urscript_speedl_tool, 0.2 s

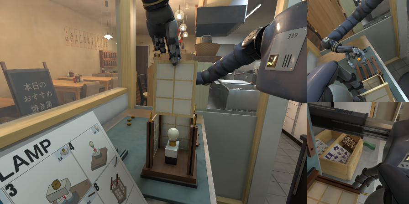R 108 182 678, -16 49 -86, 98 -3 -21, 36, tips 15 21 124, 24 72 125, 6 73 125, -10 40 66, -21 39 59. L 58 -5 447, 22 97 -6, -20 -1 -98, 0, tips 14 -41 125, 24 -54 126, 6 -55 125, -10 -42 56, -22 -42 51. Base. Camera 380, 1 24 97, 100 -2 0

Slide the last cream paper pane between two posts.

speedl(in_tool([0.000, 0.000, 0.000, 0.00, 0.00, 0.00]), a=5) # right
rq_move(158) # right
set_thumb([0.000, 0.000, 0.000]) # right
set_index([0.000, 0.000, 0.000]) # right
set_middle([0.000, 0.000, 0.000]) # right
set_ring([0.000, 0.000, 0.000]) # right
set_little([0.000, 0.000, 0.000]) # right
speedl(in_tool([-0.015, -0.001, 0.068, 0.00, 0.00, 0.00]), a=5) # left
rq_move(255) # left
set_thumb([0.000, 0.000, 0.000]) # left
set_index([0.000, 0.000, 0.000]) # left
set_middle([0.000, 0.000, 0.000]) # left
set_ring([0.000, 0.000, 0.000]) # left
set_little([0.000, 0.000, 0.000]) # left
set_base([0.000, 0.000, 0.00])
